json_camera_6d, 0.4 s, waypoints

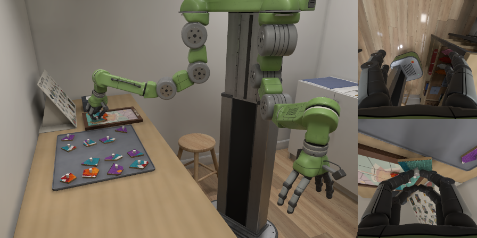R -444 -21 1472, -33 68 65, -72 27 -64, 8, tips 18 -13 146, 18 11 146, -18 8 145, -18 -6 145. L 362 226 791, 1 93 36, -91 16 -38, 126, tips 18 74 147, 18 -74 147, -18 -74 147, -18 74 147. Base. Camera 601, -1 -93 -37
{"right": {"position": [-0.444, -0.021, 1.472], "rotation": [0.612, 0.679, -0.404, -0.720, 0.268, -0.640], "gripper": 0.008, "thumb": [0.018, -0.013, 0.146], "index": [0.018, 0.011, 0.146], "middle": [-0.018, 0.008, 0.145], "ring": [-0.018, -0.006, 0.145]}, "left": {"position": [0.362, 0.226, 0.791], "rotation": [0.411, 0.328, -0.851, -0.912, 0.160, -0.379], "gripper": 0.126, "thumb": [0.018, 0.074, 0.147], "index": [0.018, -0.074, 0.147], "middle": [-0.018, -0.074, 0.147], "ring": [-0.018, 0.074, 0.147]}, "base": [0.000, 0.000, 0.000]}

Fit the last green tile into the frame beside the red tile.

{"right": {"position": [-0.436, -0.037, 1.552], "rotation": [0.314, 0.752, -0.579, -0.937, 0.148, -0.315], "gripper": 0.000, "thumb": [0.018, -0.008, 0.145], "index": [0.018, 0.005, 0.144], "middle": [-0.018, 0.007, 0.144], "ring": [-0.018, -0.005, 0.144]}, "left": {"position": [0.361, 0.225, 0.791], "rotation": [0.411, 0.328, -0.851, -0.912, 0.160, -0.379], "gripper": 0.126, "thumb": [0.018, 0.074, 0.147], "index": [0.018, -0.074, 0.147], "middle": [-0.018, -0.074, 0.147], "ring": [-0.018, 0.074, 0.147]}, "base": [0.000, 0.000, 0.000]}
